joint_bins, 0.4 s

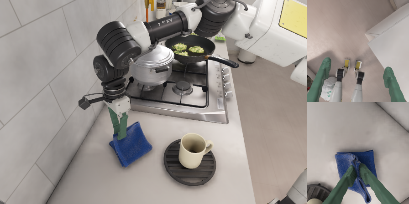R joints -30 134 44 58 -70 36 96, 669 -578 942, 9 13 -99, 10 -99 -12, 5. L joints 163 -2 -111 94 -64 38 -172, 512 -18 1035, 0 0 -100, 0 -100 0, 124. Torso joints 348. Camera 791 -181 1456, -40 -62 -67, -84 55 0

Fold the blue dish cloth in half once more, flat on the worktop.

149 131 131 174 124 100 167 0 128 128 128 128 128 128 128 255 128
